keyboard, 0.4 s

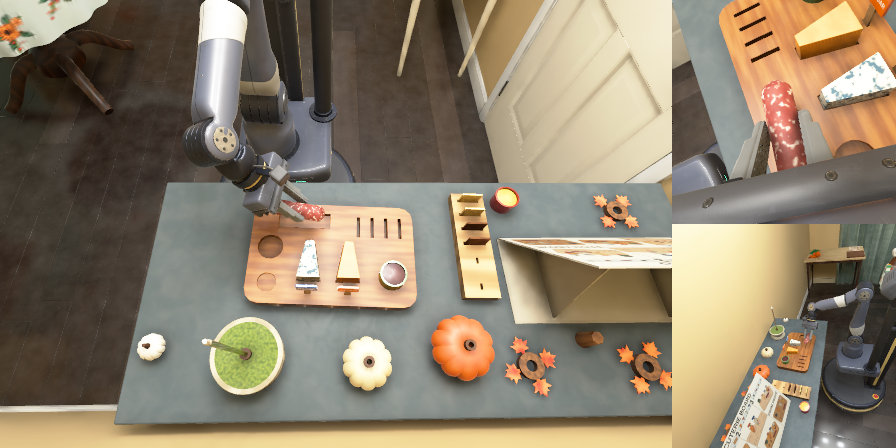R -62 635 324, 58 81 -10, -17 -1 -99, 32. Base. Camera 734, 2 91 41, 100 -2 0

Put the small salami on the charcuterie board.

> d3 f17 w3 q7 x5
